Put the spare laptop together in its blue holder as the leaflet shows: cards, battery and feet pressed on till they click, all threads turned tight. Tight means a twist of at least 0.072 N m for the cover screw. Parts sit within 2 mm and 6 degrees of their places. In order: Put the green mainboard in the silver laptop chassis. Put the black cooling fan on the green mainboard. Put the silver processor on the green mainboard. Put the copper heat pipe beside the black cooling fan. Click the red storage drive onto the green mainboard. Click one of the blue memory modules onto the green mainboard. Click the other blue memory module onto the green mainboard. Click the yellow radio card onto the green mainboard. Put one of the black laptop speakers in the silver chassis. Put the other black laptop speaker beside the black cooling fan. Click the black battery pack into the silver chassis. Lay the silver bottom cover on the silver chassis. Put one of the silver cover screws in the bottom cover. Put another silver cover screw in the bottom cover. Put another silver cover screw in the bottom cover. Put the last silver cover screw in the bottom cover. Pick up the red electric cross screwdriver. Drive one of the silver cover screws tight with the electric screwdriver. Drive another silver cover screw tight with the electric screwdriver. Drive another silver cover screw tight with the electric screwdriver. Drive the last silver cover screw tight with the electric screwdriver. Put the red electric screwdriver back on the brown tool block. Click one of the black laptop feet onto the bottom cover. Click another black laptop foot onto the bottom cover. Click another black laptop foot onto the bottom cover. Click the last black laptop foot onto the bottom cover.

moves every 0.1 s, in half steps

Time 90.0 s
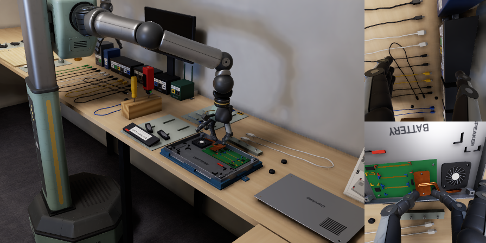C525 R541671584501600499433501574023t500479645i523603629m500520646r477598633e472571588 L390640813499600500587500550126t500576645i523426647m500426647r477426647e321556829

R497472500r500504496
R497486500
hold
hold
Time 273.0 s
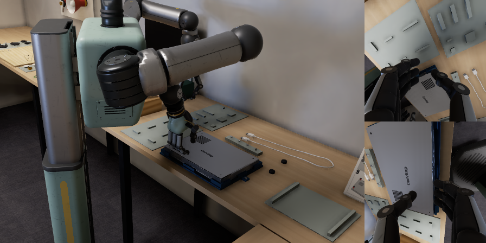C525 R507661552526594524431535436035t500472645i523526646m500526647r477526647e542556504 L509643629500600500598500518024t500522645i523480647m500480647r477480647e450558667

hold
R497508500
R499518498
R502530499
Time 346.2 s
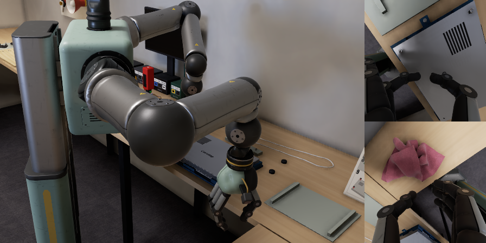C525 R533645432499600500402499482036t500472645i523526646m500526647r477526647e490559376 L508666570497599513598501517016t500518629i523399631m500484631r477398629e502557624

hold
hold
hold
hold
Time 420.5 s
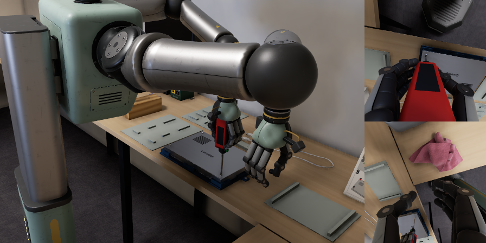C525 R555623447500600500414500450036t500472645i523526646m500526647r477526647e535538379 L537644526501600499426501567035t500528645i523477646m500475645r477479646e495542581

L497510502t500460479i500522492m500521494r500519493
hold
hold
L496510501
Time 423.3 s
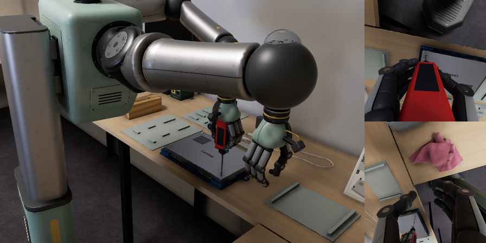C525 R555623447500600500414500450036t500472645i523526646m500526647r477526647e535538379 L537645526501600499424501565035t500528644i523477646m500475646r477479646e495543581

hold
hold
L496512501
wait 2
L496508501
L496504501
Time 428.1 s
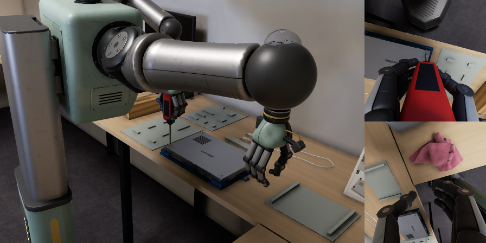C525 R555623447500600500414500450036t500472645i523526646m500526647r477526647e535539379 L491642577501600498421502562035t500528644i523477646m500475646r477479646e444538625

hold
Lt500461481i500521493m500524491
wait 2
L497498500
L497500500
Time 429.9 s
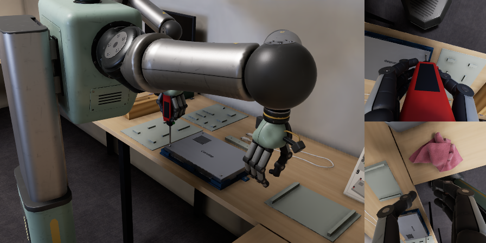C525 R555623447500600500414500450036t500472645i523526646m500526647r477526647e535539379 L491644577501600498421502562035t500528644i523477646m500475646r477479646e445539625

hold
Lt500461480i500522492m500522493
hold
hold
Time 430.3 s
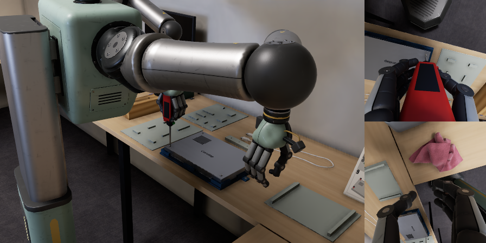C525 R555623447500600500414500450036t500472645i523526646m500526647r477526647e535539379 L491644577501600498421502562035t500528644i523477646m500475646r477479646e445539625

hold
hold
L496514501
hold
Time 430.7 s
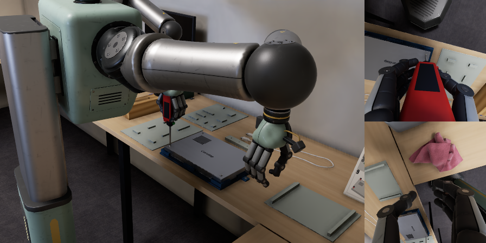C525 R555623447500600500414500450036t500472645i523526646m500526647r477526647e535539379 L491644577501600498421502562035t500528644i523477646m500475646r477479646e445540625

hold
hold
hold
hold
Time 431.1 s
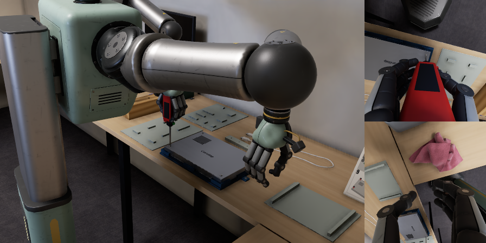C525 R555623447500600500414500450036t500472645i523526646m500526647r477526647e535539379 L491644577501600498421502562035t500528644i523477646m500475646r477479646e445540625

hold
L496512501
hold
L496512501
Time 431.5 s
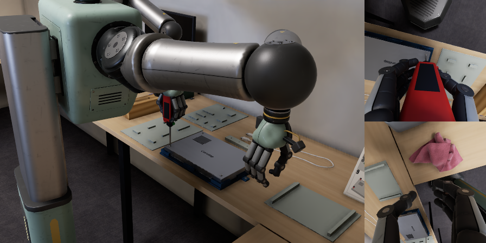C525 R555623447500600500414500450036t500472645i523526646m500526647r477526647e535539379 L491644577501600498421502562035t500528644i523477646m500475646r477479646e445540625

hold
L497512502
hold
L496512501
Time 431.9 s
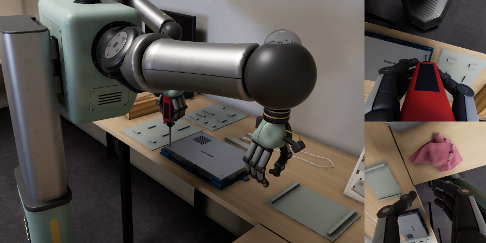C525 R555623447500600500414500450036t500472645i523526646m500526647r477526647e535539379 L491645577501600498421502562035t500528644i523477646m500475646r477479646e445540625

hold
L496512501
hold
hold
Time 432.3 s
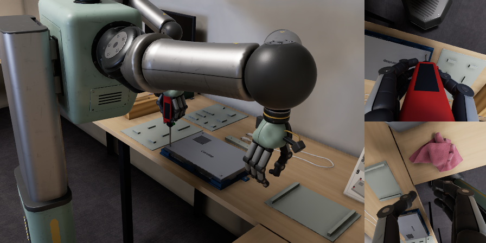C525 R555623447500600500414500450036t500472645i523526646m500526647r477526647e535539379 L491645577501600498420502561035t500528644i523477646m500475646r477479646e445540625

hold
L496514501
hold
hold
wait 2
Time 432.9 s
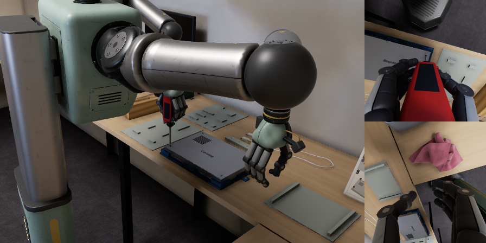C525 R555623447500600500414500450036t500472645i523526646m500526647r477526647e535539379 L491645577501600498421502561035t500528644i523477646m500475646r477479646e445540625

hold
hold
hold
hold
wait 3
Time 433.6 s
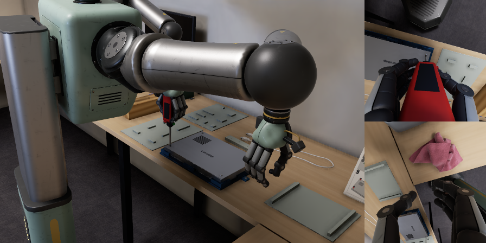C525 R555623447500600500414500450036t500472645i523526646m500526647r477526647e535539379 L491645577501600498421502561035t500528644i523477646m500475646r477479646e445540625

hold
hold
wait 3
L496516501
hold
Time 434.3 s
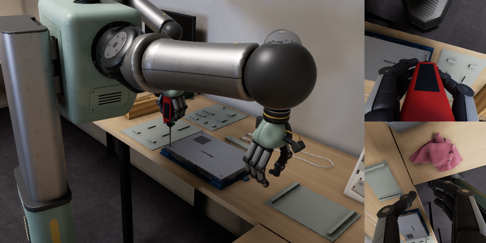C525 R555623447500600500414500450036t500472645i523526646m500526647r477526647e535539379 L491645577501600498421502561035t500528644i523477646m500475646r477479646e445540625

hold
hold
hold
hold
hold
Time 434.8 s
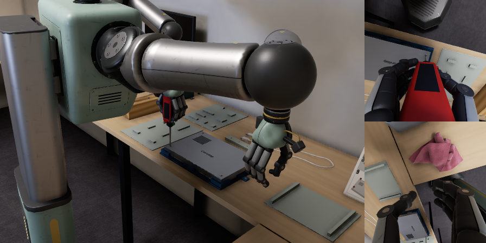C525 R555623447500600500414500450036t500472645i523526646m500526647r477526647e535539379 L491645577501600498421501561035t500528644i523477646m500475646r477479646e445540625

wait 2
L496510501
L496506501
L496502501500498500500
L496498501500494500500
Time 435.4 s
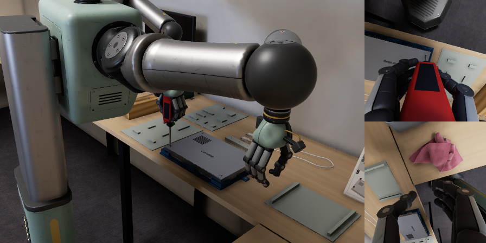C525 R555623447500600500414500450036t500472645i523526646m500526647r477526647e535539379 L491645577501600498421501561035t500528644i523477646m500475646r477479646e445540625

L496498501500492497500
L496498501500490497500
hold
L498496501
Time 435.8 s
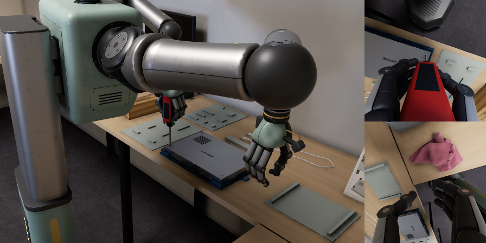C525 R555623447500600500414500450036t500472645i523526646m500526647r477526647e535539379 L491645577501600498417502556035t500528644i523477646m500475646r477479646e444540625

L498494501
L498492501
L497490500
L497488500
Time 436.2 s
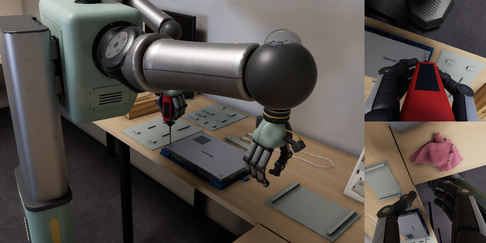C525 R555623447500600500414500450036t500472645i523526646m500526647r477526647e535539379 L491644577501600498417502556035t500528644i523477646m500475646r477479646e444540625

hold
hold
hold
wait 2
L498498497
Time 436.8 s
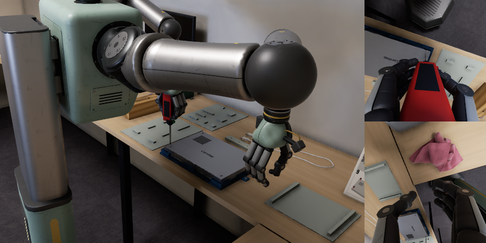C525 R555623447500600500414500450036t500472645i523526646m500526647r477526647e535539379 L491643577502600499417502556035t500528644i523477646m500475646r477479646e443539625

hold
hold
hold
L497488500
L496478505e493486500
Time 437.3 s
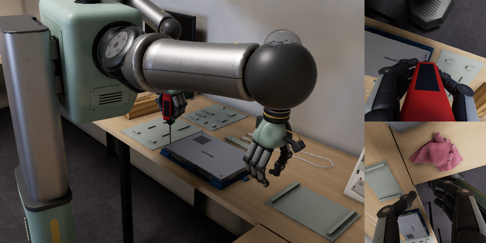C525 R555623447500600500414500450036t500472645i523526646m500526647r477526647e535539379 L491642577501600499417502556035t500528644i523477646m500475646r477479646e444539625

L490472530500502500500e469482505
L483472560500504500500e440484513
L475480586500506500500e420496517
L471486602500508500500e416508515
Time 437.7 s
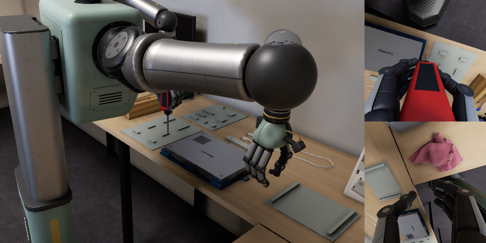C525 R555623447500600500414500450036t500472645i523526646m500526647r477526647e535539379 L488637591501600498419502559035t500528644i523477646m500475646r477479646e432536628

L468490608500510500500e420512510
L469492605500510500500e426508505
L473490605500508500500
L472490603503508500500
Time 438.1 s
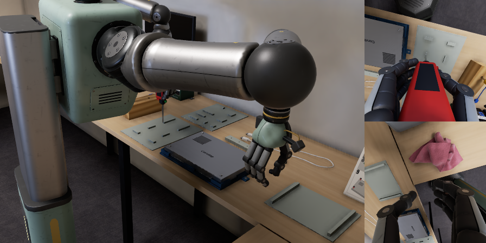C525 R555623447500600500414500450036t500472645i523526646m500526647r477526647e535539379 L482636614501600498423503564035t500528644i523477646m500475646r477479646e414539630

L471490602503510500500
L471490602501510502500
L470490604500508500500
L472490603502508499500e486498498
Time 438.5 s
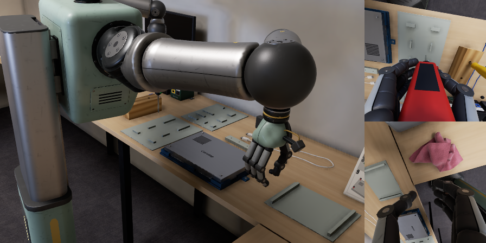C525 R555623448500600500414500450036t500472645i523526646m500526647r477526647e535539379 L475634637501600497428503569035t500528644i523477646m500475646r477479646e406541629

L473490605503510500500e494494499
L474490602503510500500e507492500
L472490603501508502500
L474488599500508500500
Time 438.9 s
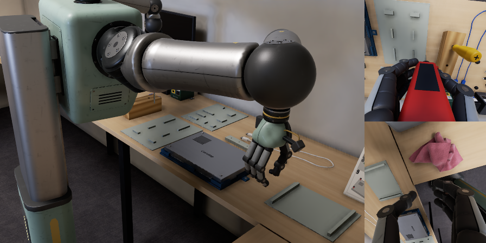C525 R555623448500600500414500450036t500472645i523526646m500526647r477526647e535539379 L470633660501600497433503574035t500528644i523477646m500475646r477479646e406540629

L474490599502510499500
L473490598503508500500
L478490581503506500500
L485492554503506500500
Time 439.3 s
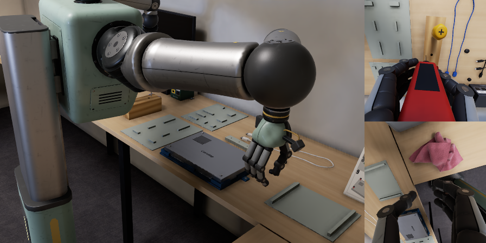C525 R555623448500600500414500450036t500472645i523526646m500526647r477526647e535539379 L465632680501600497437503578035t500528644i523477646m500475646r477479646e414540630

L490492527
L496494505
hold
hold
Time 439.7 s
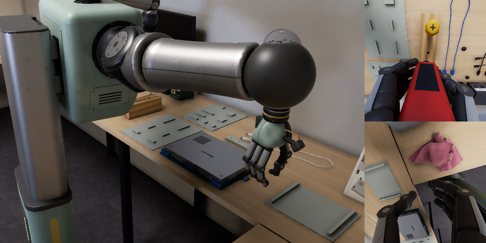C525 R555623448500600500414500450036t500472645i523526646m500526647r477526647e535539379 L464632682501600498438502578035t500528644i523477646m500475646r477479646e416540630

hold
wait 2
L500494497
L501494494
hold
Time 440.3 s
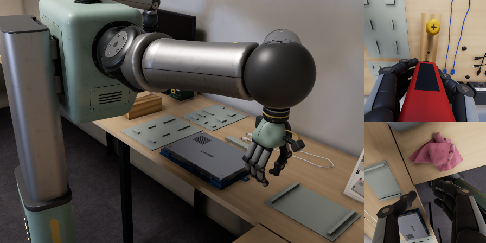C525 R555623448500600500414500450036t500472645i523526646m500526647r477526647e535539379 L465631682501600498438502578035t500528644i523477646m500475646r477479646e416540630

hold
hold
L493500500
L488506501500498500500
L486508501
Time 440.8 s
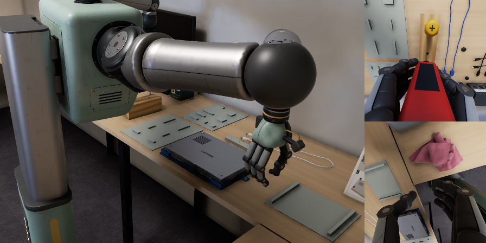C525 R555623448500600500414500450036t500472645i523526646m500526647r477526647e535539379 L463633682501600498438502578035t500528644i523477646m500475646r477479646e415540630

L487506500
L490504497
hold
hold
L499494498
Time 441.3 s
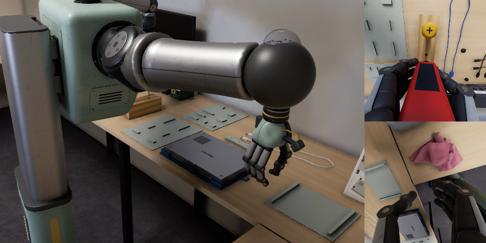C525 R555623448500600500414500450036t500472645i523526646m500526647r477526647e535539379 L462634682501600498437502578035t500528644i523477646m500475646r477479646e414541630

hold
hold
hold
L498500497
L497504500
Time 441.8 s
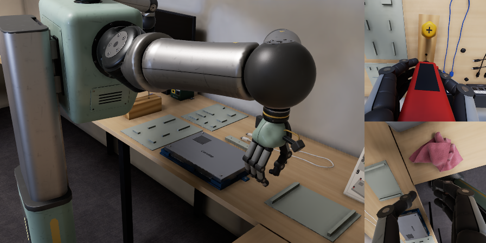C525 R555623448500600500414500450036t500472645i523526646m500526647r477526647e535539379 L462634683501600498437502578035t500528644i523477646m500475646r477479646e414541630

L497508500
L499512498
L499518498
L499522498
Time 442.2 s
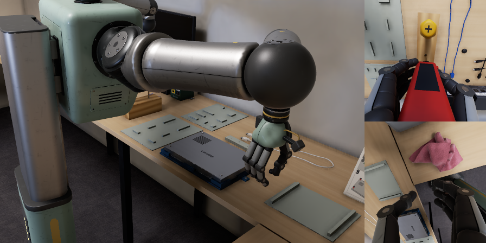C525 R555623448500600500414500450036t500472645i523526646m500526647r477526647e535539379 L462638683501600498437502578035t500528644i523477646m500475646r477479646e415543630

L498528497
L499534496
L498538497
L499536498e511532502
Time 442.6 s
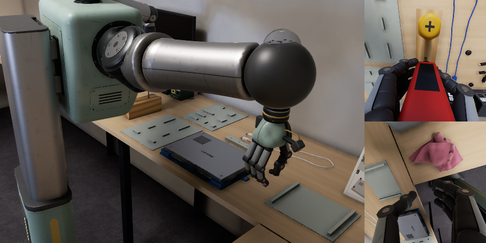C525 R555623448500600500414500450036t500472645i523526646m500526647r477526647e535539379 L462645683501600498437502578035t500528644i523477646m500475646r477479646e417546630

L499526498e510526500
L498518497
L499506498
L498502497
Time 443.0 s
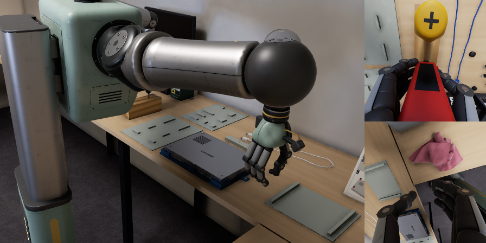C525 R555623448500600500414500450036t500472645i523526646m500526647r477526647e535538379 L462651683501600498437502578035t500528644i523477646m500475646r477478646e417550631

hold
hold
L499496498
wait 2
L499498498t500469487i500517495m500517495r500515495
